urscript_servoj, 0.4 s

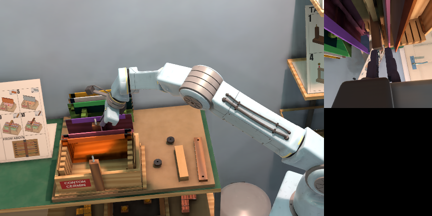R joints -8 57 -25 66 46 51 95, 804 6 190, 48 27 -83, -51 86 -2, 13. Torso joints 589. Base. Camera 40 873 1218, 39 -64 -66, -88 -46 -7
servoj([-0.1310, 0.9987, -0.4278, 1.1436, 0.8068, 0.8854, 1.6554])
rq_move(209)
set_torso([0.589])
set_base([0.000, 0.000, 0.0000])

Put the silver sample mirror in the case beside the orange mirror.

servoj([0.0645, 1.0620, -0.3525, 1.0134, 0.8605, 0.9179, 1.4976])
